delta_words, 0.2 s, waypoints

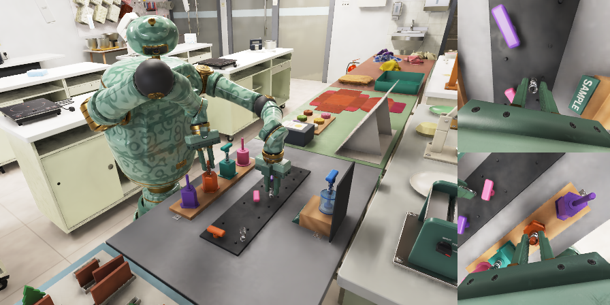R -98 509 890, 14 96 -26, -88 0 -47, 20. L 120 577 828, 0 100 0, 77 0 -64, 23. Base. Camera 616, -2 46 89, 100 5 0

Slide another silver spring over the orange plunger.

R right 0 tipaway 0 open 15 L right 0 close 17 B500500500
